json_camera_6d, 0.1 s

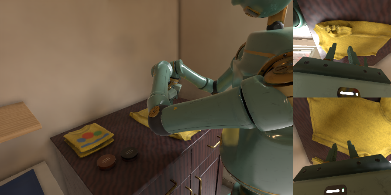R 113 22 985, -25 88 40, 91 35 -20, 33. L 106 53 838, 20 80 57, -59 -36 72, 36. Base. Camera 487, -6 -94 -35
{"right": {"position": [0.113, 0.022, 0.985], "rotation": [0.320, -0.315, 0.894, 0.915, 0.348, -0.204], "gripper": 0.033}, "left": {"position": [0.106, 0.053, 0.838], "rotation": [-0.781, 0.479, -0.401, -0.592, -0.361, 0.721], "gripper": 0.036}, "base": [0.000, 0.000, 0.000]}

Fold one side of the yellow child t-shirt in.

{"right": {"position": [0.130, 0.027, 0.973], "rotation": [0.442, -0.220, 0.869, 0.863, 0.367, -0.347], "gripper": 0.033}, "left": {"position": [0.106, 0.053, 0.838], "rotation": [-0.781, 0.479, -0.401, -0.592, -0.361, 0.721], "gripper": 0.036}, "base": [0.000, 0.000, 0.000]}
